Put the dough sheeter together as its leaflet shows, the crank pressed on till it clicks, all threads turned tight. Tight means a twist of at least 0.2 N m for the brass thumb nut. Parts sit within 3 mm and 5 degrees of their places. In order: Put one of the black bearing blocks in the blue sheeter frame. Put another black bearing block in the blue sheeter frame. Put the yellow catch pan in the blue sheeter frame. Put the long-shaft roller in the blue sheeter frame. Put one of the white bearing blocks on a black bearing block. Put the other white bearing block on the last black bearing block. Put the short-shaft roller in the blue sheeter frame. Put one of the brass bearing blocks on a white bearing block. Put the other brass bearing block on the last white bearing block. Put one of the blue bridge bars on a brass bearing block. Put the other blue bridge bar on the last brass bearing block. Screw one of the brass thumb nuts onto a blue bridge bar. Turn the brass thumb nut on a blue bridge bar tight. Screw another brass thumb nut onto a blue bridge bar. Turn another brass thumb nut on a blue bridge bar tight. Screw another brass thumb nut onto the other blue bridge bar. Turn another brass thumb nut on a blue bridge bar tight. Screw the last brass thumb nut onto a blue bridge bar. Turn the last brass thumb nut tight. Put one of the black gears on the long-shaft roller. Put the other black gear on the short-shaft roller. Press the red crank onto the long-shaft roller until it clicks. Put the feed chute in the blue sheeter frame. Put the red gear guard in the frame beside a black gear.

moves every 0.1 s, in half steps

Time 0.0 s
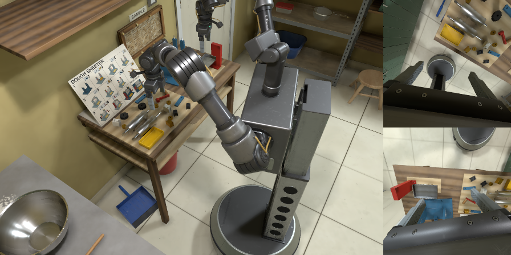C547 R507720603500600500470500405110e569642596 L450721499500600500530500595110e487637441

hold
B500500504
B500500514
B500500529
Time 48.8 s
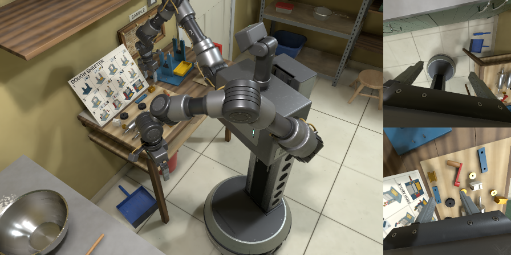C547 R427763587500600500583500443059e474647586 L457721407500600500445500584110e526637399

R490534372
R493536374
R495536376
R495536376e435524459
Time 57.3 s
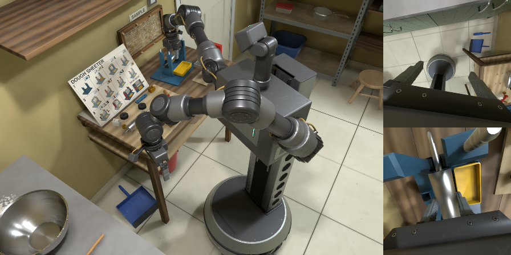C547 R456778666500600500589500455043e487679611 L457721407500600500445500584110e526637399

R501502499500500500512
hold
hold
hold
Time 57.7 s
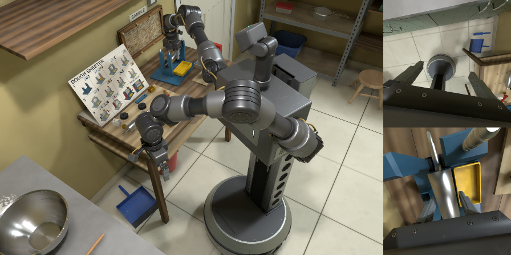C547 R456778665500600500589500455055e487679611 L457721406500600500445500584110e526637399

R500484500
R501460499
R501426499
R501398499
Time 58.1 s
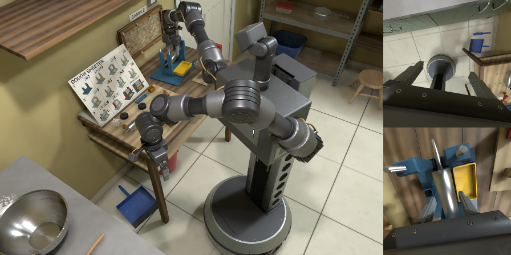C547 R456767666500600501589500455055e488674610 L457721407500600500445500584110e526637399

R498378496
R495374490500496500500
R482394467500486500500
R459436430499472501500
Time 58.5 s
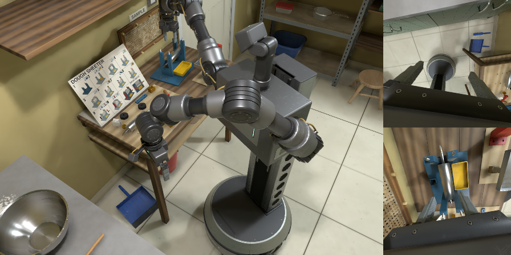C547 R453744661500600501592501461055e488659602 L458721407500600500445500584110e526637399

R442476401497460500486e489438452
R436494390499456499500
R434504388499454499500
R436510389499454501500
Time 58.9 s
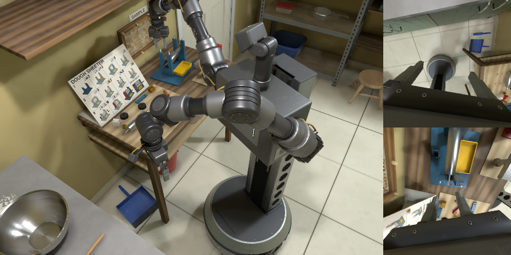C547 R440743638500600501600500492041e485648592 L457721406500600500445500584110e526637399

R436518389499454501500
R436522389499454501500
R437526391500456500500
R436530389500456500500
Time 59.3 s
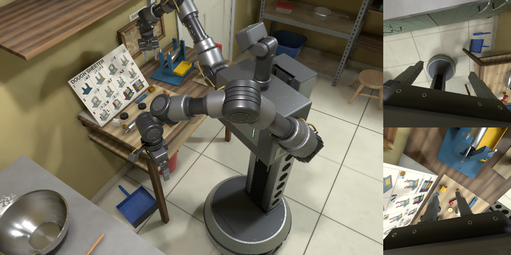C547 R426748614500600501597500525041e478644585 L458721407500600500445500584110e526637399

R437534391500456500500
R437534394497458500500e443508464
R439536395497458500500
R437538394499456501500
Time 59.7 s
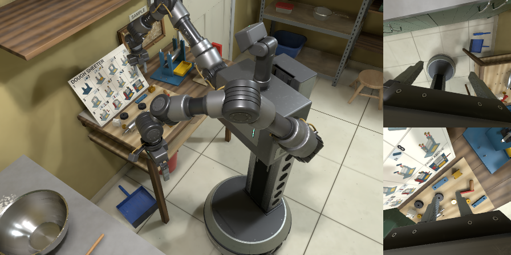C547 R413756592500600500584500554041e466645577 L457721406500600500445500584110e526637399

R437540391499456501500
R439538395500456500500
R439538395500456500500
R437540394499458501500
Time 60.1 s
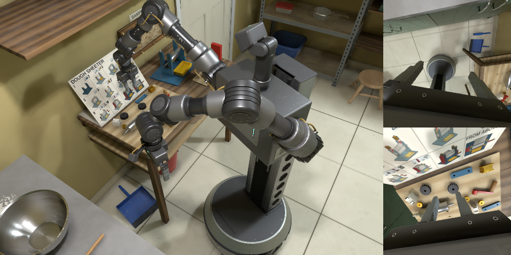C547 R400764569500600501562499578041e452650566 L457721406500600500445500584110e526637399

R439540392499458501500
R437540394499456501500e441544446
R438536396499458501500e447550451
R442536401499460501500e451554455
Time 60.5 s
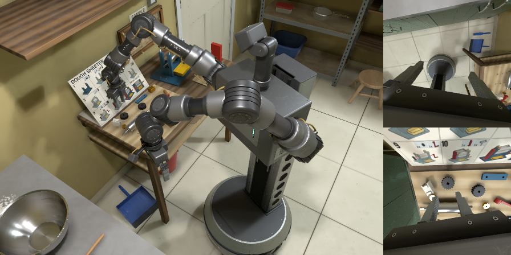C547 R387773547500600500536500593041e439659554 L457721406500600500445500584110e526637399

R451530414500466500500e459550459
R465522438500474500500e470538467
R477512463499484501500
R491504483
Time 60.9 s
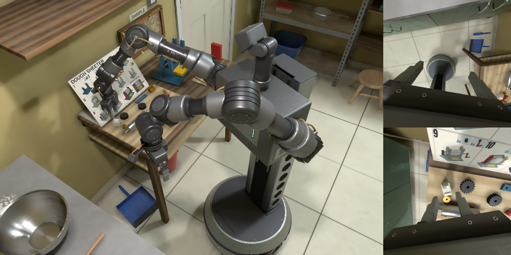C547 R381777535500600500520500598041e433668547 L457721406500600500445500584110e526637399

hold
hold
hold
hold
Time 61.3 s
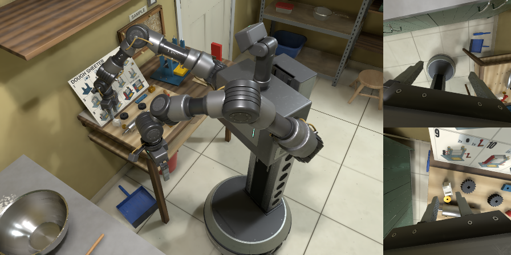C547 R381777535500600500520500598041e433668546 L457721406500600500445500584110e526637399

R500500500
R501500501
hold
hold
hold
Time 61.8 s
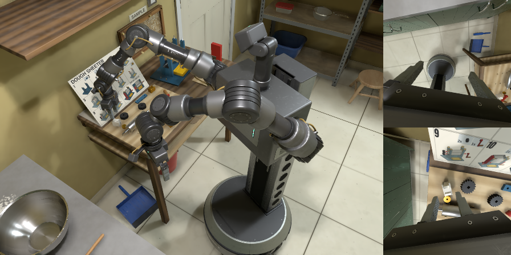C547 R381777535500600500520500598041e433668547 L457721406500600500445500584110e526637399

R500518500
R499538501
R500550503500498500500
R499550501
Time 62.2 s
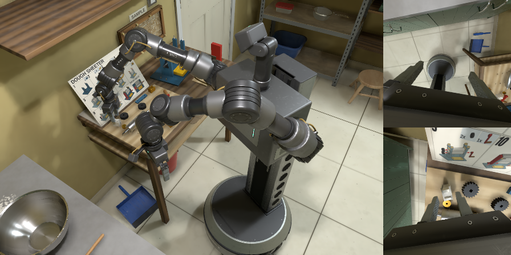C547 R381785536500600500519500598041e431672546 L457721406500600500445500584110e526637399

R500546500
R501540501
R501524501
hold
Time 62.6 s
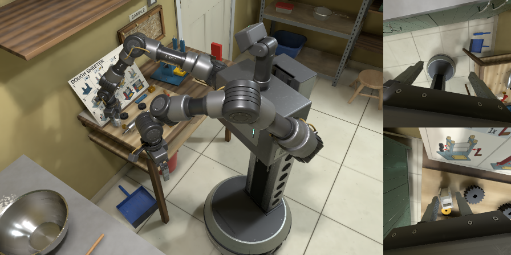C547 R381792536500600500519500598041e428678546 L457721406500600500445500584110e526637399

hold
R501498499500500500460
hold
hold
hold
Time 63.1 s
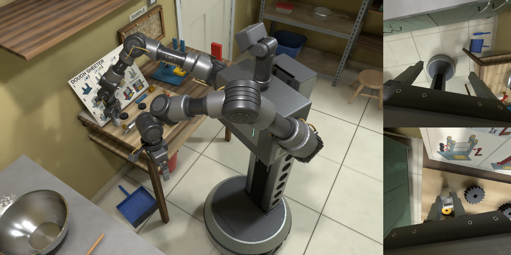C547 R381792536500600500519500598024e428678546 L457721406500600500445500584110e526637399

hold
hold
R500474500
R503446503
R509426514
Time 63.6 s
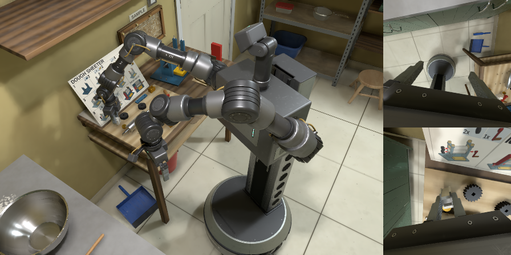C547 R380787536500600500519500598024e430674547 L457721406500600500445500584110e526637399

R521424533501502499500
R538434562500506500500
R553448590500508500500
R561458605501508499500
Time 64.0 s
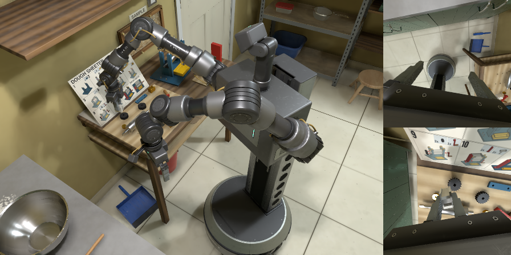C547 R388773548499600500522500598024e439662558 L457721406500600500445500584110e526637399

R564462608501508499500
R567464608501508499500
R568464609501508499500e568468565
R566464609501508499500e569468555
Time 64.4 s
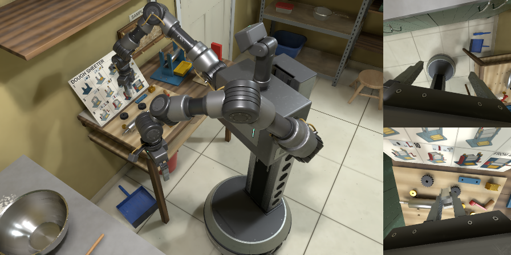C547 R401765571500600500528500596024e453655574 L457721406500600500445500584110e526637399

R564464608500508500500e567470545
R564464608500508500500e567472540
R565462609501508499500
R565462609501508499500
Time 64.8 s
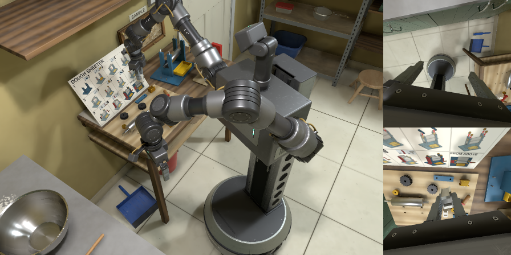C547 R415758593499600500533501594024e468649583 L457721407500600500445500584110e526637399

R565462609501508499500
R566462609501508499500
R564462608501508499500
R563464606500508500500
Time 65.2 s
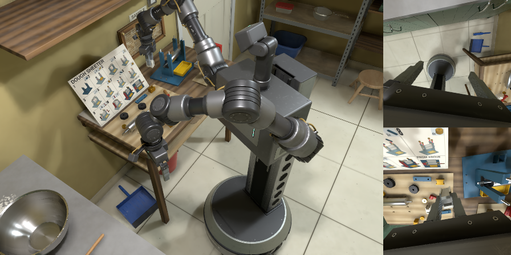C547 R428750616500600500538500592024e479646588 L457721407500600500445500584110e526637399

R564464608500510500500
R562464603501508499500
R558466597501508499500
R546474574
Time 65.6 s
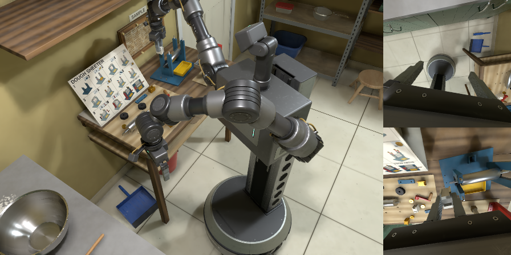C547 R441742638500600499544501590024e486647592 L457721407500600500445500584110e526637399

R532482551503504500500
R515490525
hold
R500498500500500500500
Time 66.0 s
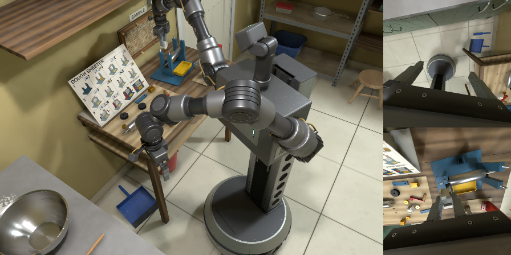C547 R445740645500600500546500589024e487647593 L457721407500600500445500584110e526637399

hold
hold
R501522499
R501540499
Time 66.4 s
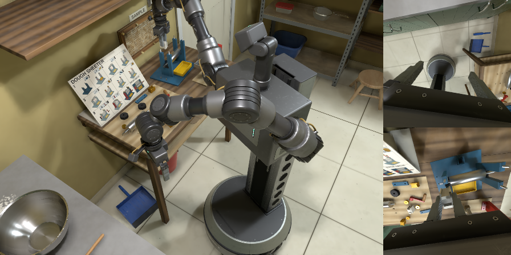C547 R445741645500600500546500589024e487648594 L457721406500600500445500584110e526637399

R501542499
R501532499
R501524499
R501522499
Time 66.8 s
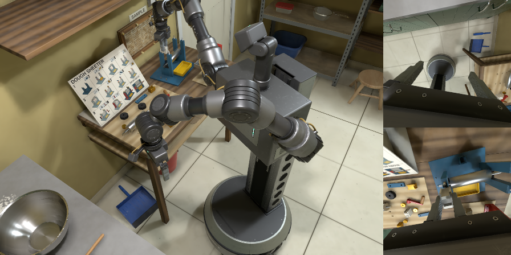C547 R445749645500600500546500589024e487652597 L457721407500600500445500584110e526637399

R501532499
R500544500
R500556500
R500560500
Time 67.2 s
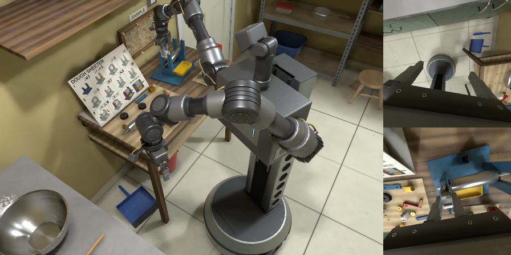C547 R445758645500600500546500589024e486656600 L457721406500600500445500584110e526637399

R500552500
R500542500
R501532499
R501524499
